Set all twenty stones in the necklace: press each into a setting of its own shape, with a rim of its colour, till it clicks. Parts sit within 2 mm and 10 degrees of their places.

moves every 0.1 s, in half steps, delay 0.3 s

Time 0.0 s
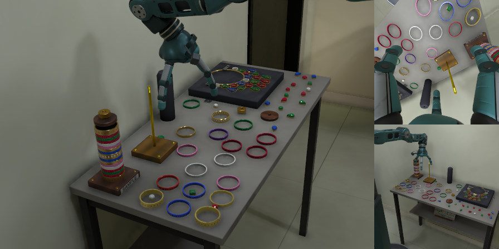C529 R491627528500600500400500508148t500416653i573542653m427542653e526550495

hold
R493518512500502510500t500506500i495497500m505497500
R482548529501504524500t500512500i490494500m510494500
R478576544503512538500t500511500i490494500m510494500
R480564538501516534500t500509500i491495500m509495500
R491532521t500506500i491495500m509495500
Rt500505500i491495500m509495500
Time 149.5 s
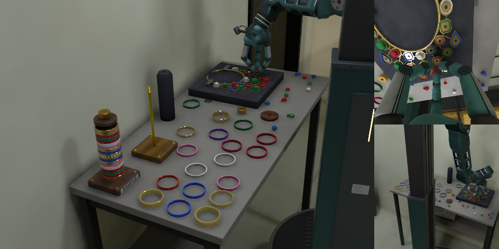C529 R557663646500600500596500528013t500484652i512507652m486508652e616593603

R503530501
R501522502
R499516503
R500510500
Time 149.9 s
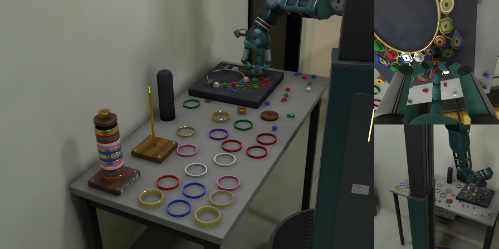C529 R557667646500600500596500528013t500484652i512507652m486508652e616593604

hold
R500502500
R500502500
hold
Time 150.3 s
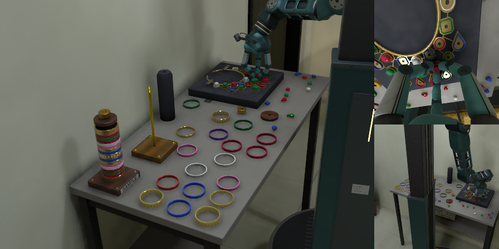C529 R557670647500600500596500528013t500484652i512507652m486508652e615592604

R500502500500498500500t500504498i495496497m505496498
Rt500501499i498499499m502499499
R500500500500498500500t500499500i501500500m499500500
R500500500500498500500t500499500i501501500m499501500
Rt500498500i502501500m498501500
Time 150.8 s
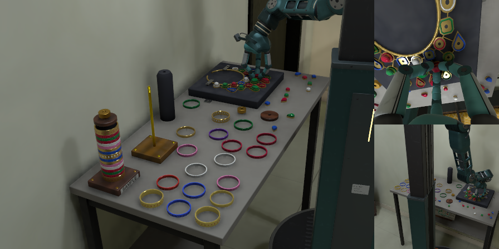C529 R557670647500600500596500529014t500484652i512507652m486508652e615592604

Rt500498500
hold
R500494500i503502500
R502490499
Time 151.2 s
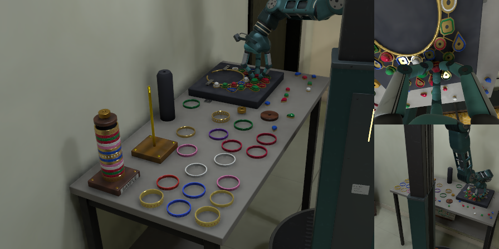C529 R557670647500600500596500530018t500481652i514508652m484509652e615592605

R502492499m499501500
hold
hold
Rt500499500
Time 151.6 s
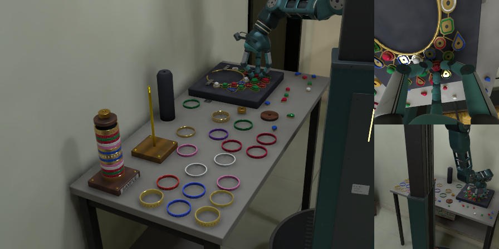C529 R557668647500600500596500530021t500481652i516509652m484509652e616593604

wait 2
R500490500t500504500i496498500m504498500
R502482499
R502486499t500504500i496498500m504498500
Rt500504500i496498500m504498500
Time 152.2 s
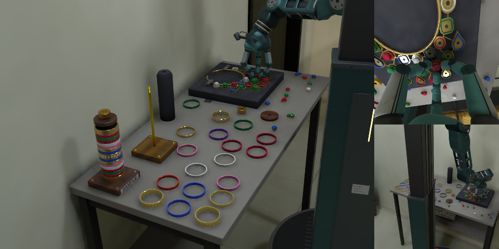C529 R557668647500600500596500530021t500481652i516509652m483510652e616593604

Rt500504500i496498500m504498500
Rt500504500i496498500m504498500
R500502500t500504500i496498500m504497500
R500504500t500504500i496498500m504497500
